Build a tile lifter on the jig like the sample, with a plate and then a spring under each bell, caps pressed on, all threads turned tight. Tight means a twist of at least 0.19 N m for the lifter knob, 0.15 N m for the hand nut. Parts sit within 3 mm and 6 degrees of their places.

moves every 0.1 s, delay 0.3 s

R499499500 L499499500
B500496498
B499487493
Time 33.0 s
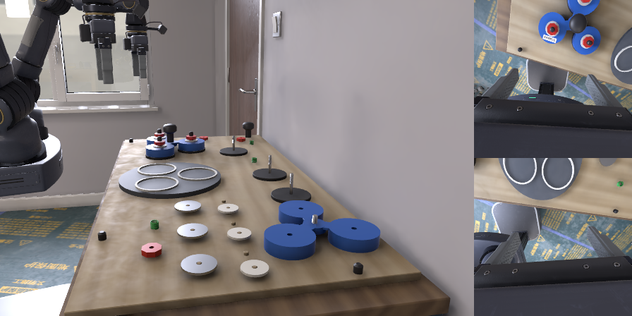C514 R424508477500600500541500409110e346444478 L418513584500600500541500409110e343449606

B498473485
L499500497 B497460478
B495450473
B494443469
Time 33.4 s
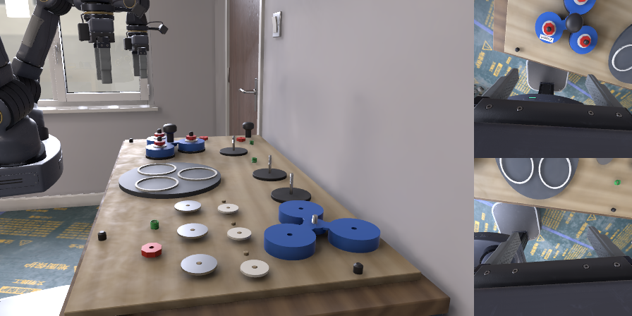C514 R425508471500600500539500408110e347444473 L420513577500600500539500408110e346449600

B494440467
R498499501 B494438466
B495440468
B495446470
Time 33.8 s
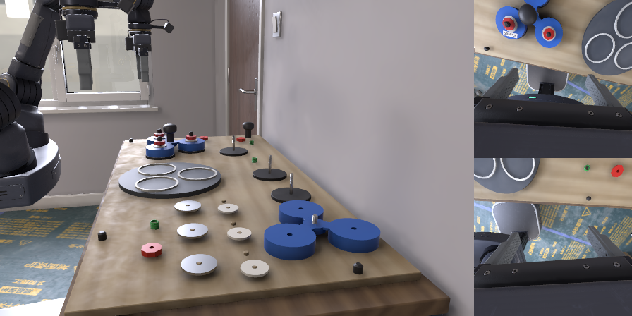C514 R425508432500600500529500404110e348444447 L432513539500600500529500404110e358449574

B496453474
B497464480
B498475486
B499488493
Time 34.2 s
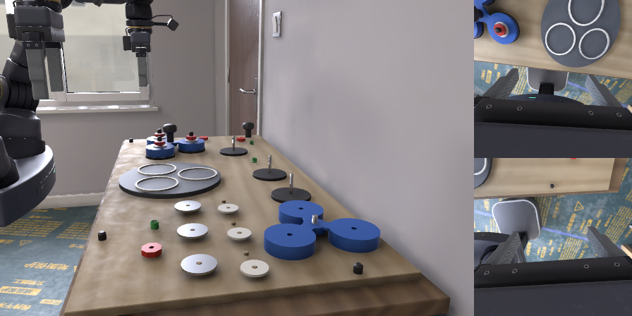C514 R422509402500600500521500402110e346444422 L438513507500600500521500402110e368449547

B507497499
B519501501
L502500501 B529501500
B529500500
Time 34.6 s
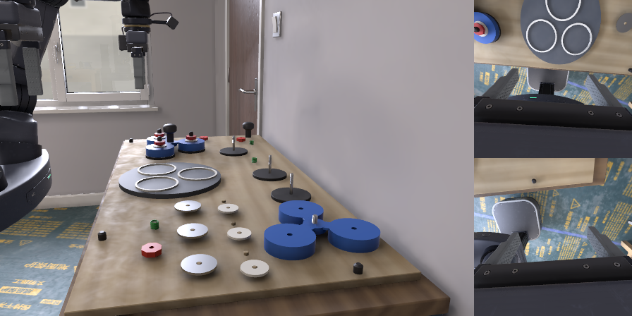C514 R421508396500600500519500402110e346444415 L439513501500600500520500402110e371449540

B518500500
hold
hold
hold
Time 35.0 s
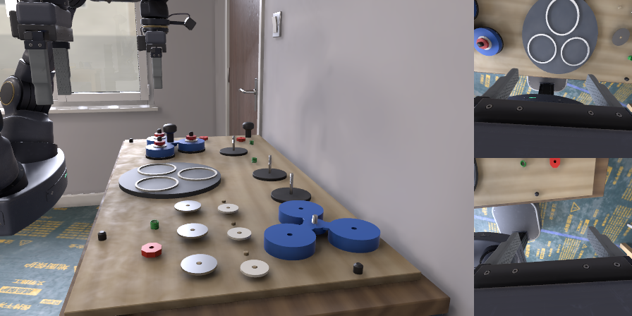C514 R434509398499600500519500402110e357444417 L452514504499600500520500402110e382449542

hold
hold
hold
hold
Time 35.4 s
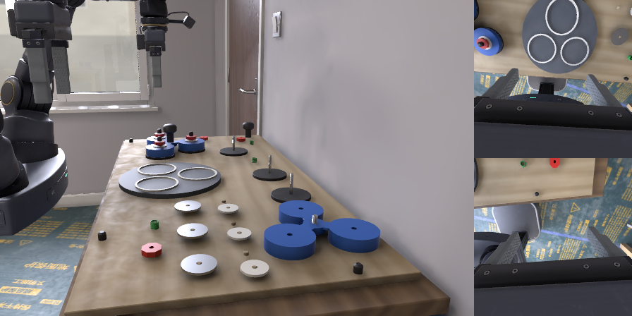C514 R432508398500600500519500402110e356444417 L450513503500600500519500402110e382449542

hold
hold
L504504508
L509509516500500500460
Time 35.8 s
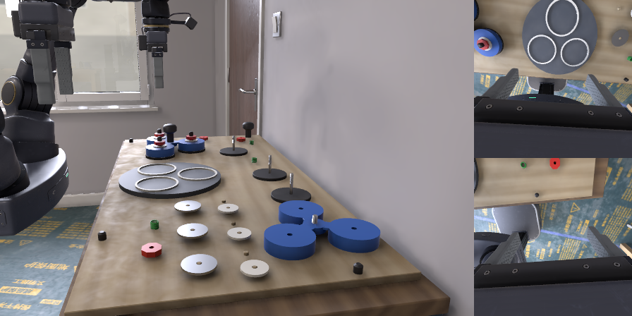C514 R432508398500600500519500402110e357444417 L450513503500600500520500402110e382449542

L515515525500500500460
L519519531500500500460
L522521536
L524522538500500499460
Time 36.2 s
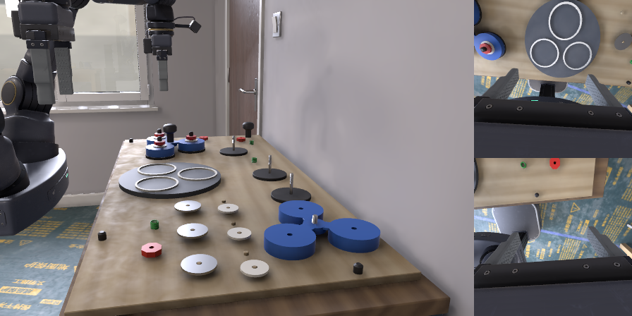C514 R432508398500600500519500402110e357444417 L454517509500600500519500402110e384450543

L525523539500500499460
L525522539500500499463
L525521539
L524520539500500500500
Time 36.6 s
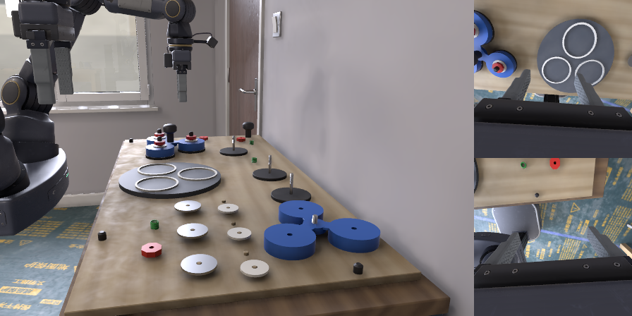C514 R432508398500600500519500402110e356444417 L465527525500600500519500402070e391454548

L525520541
L526519541
L525519540
L525519539
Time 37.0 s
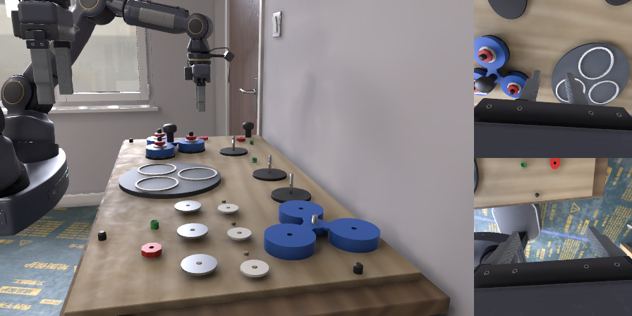C514 R432508398500600500519500402110e356444417 L478537545499600500519500402035e400462552

L526519540
L525519539
L524520536
L520521531
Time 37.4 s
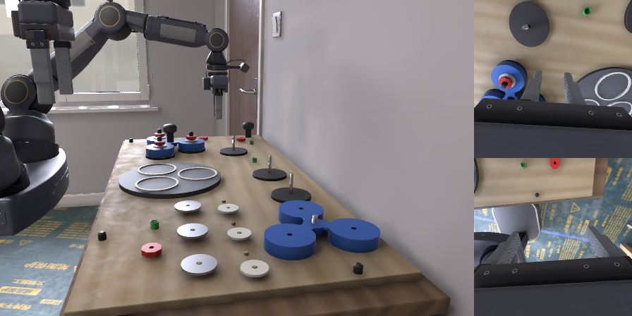C514 R432508398500600500519500402110e356444417 L489546562499600500519500402035e410474557

L513521521
L506519512
L502511504
L500503501
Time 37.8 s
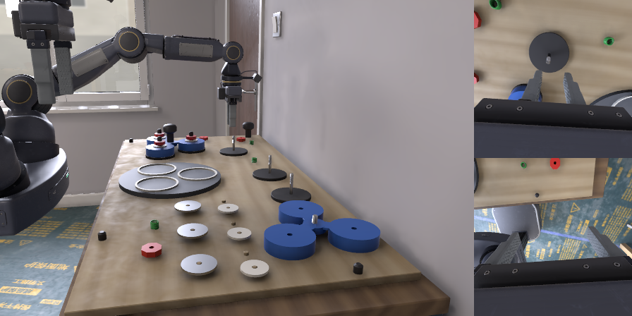C514 R432508398500600500519500402110e356444417 L496554573499600500519500402035e419491561

hold
hold
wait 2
L498498500
hold
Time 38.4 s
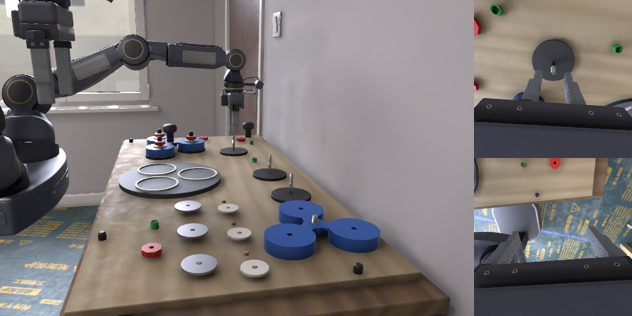C514 R432508398500600500519500402110e356444417 L497557574500600500519500402035e420493561

hold
hold
L498506500
L498514499
L499518500
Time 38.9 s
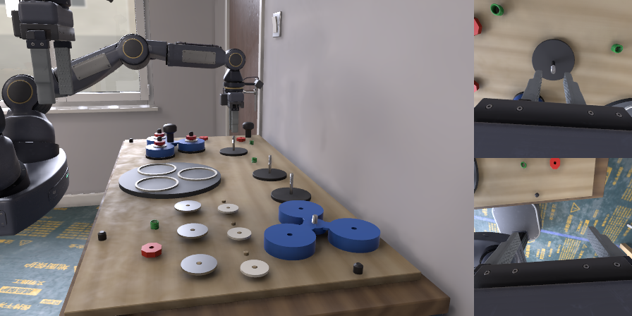C514 R432508398500600500519500402110e356444417 L497557574500600500519500402035e420492561

L499519500
L499516500
L499512500500500499465
L499507500
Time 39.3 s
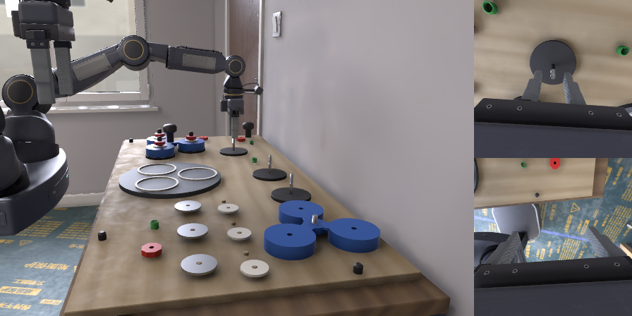C514 R432508398500600500519500402110e356444417 L497565574499600500519500402035e420494562

L499503500
L499501500
hold
hold
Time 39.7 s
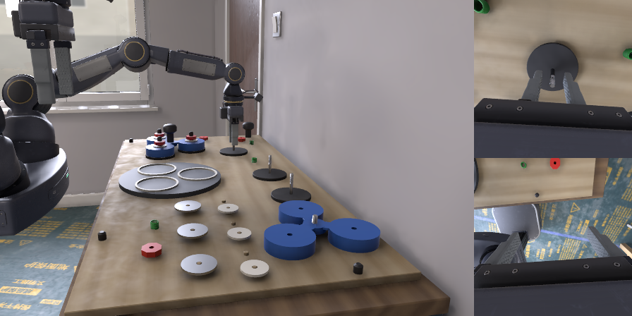C514 R432508398500600500519500402110e356444417 L497568573500600500519500402027e420495562

hold
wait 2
L496490498
L493480494
L484477483
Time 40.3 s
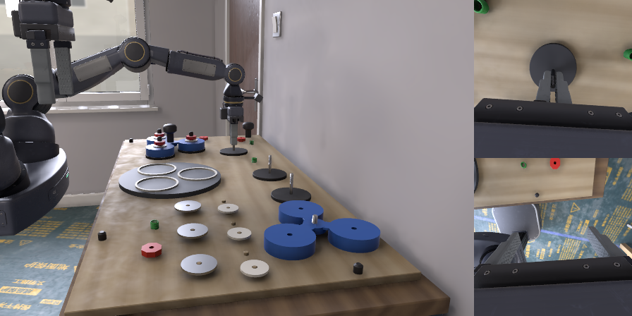C514 R432508398500600500519500402110e356444417 L497568573500600500519500402007e420495562

L474483472500501501500
L467487464
L465490462500501500500
L464491461
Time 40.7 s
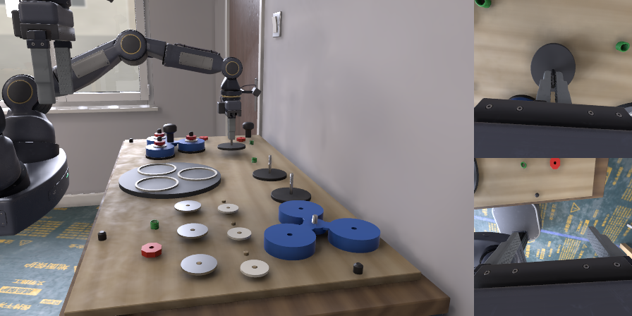C514 R432508398500600500519500402110e356444417 L492561568500600500519500402006e415482561

L463492461499501500500
L463492460499502501500
L463492460
L464492461500501500500
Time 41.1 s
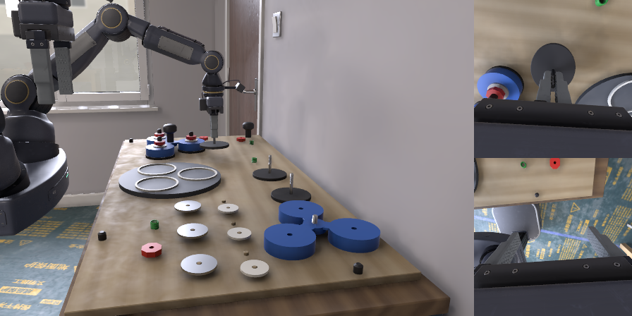C514 R432508398500600500519500402110e356444417 L478557552501600500518500402006e404466556

L464492461500501500500
L464491460
L465492462500501501500
L466495463500502500500
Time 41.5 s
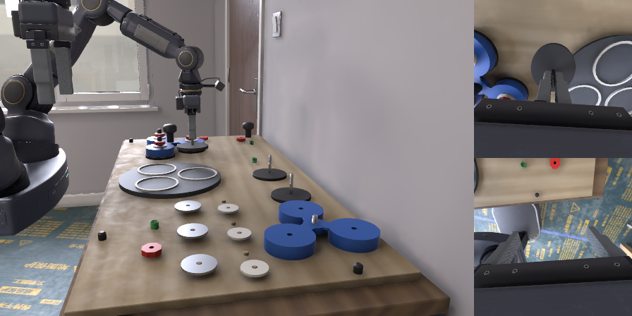C514 R432508398500600500519500402110e356444417 L462554534501600500516500401006e394457551

L469500466
L479509477
L488516488
L495512496
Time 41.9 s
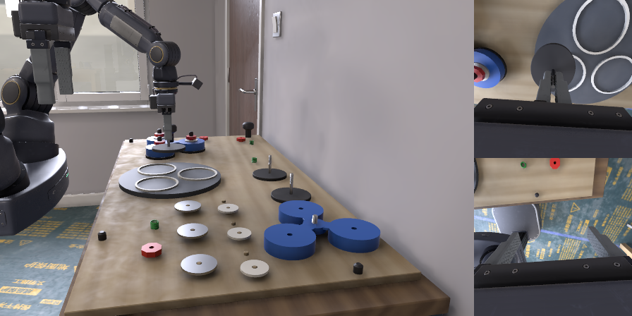C514 R432508398500600500519500402110e357444417 L448552517501600500514500401006e387452545

hold
hold
hold
hold
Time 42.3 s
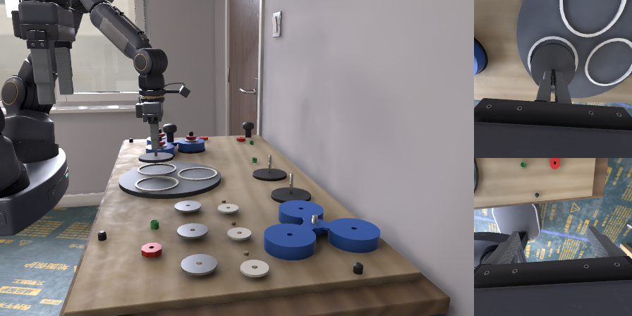C514 R433508398500600500519500402110e357444417 L444557512500600500514500401006e388452543

hold
L499500501
L500500502
hold
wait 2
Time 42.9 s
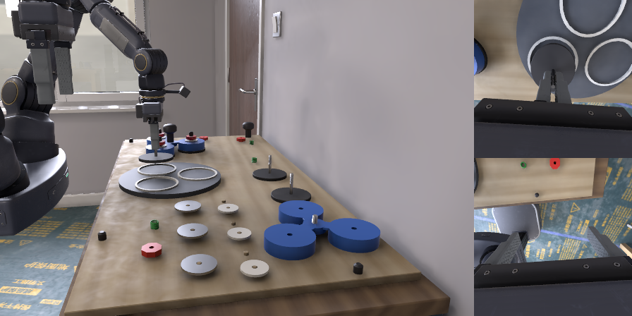C514 R432508398500600500519500402110e357444417 L444557512500600500514500401006e388452543

L499502500
L499506500
L499509501
L498510501
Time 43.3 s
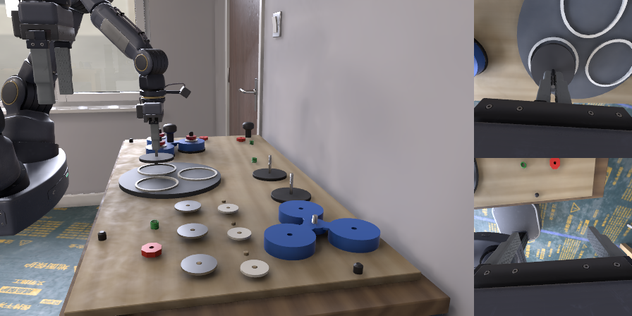C514 R432508398500600500519500402110e357444417 L444558513500600500514500401006e389452543

L498509500
L499507500
L499505501
L499504501
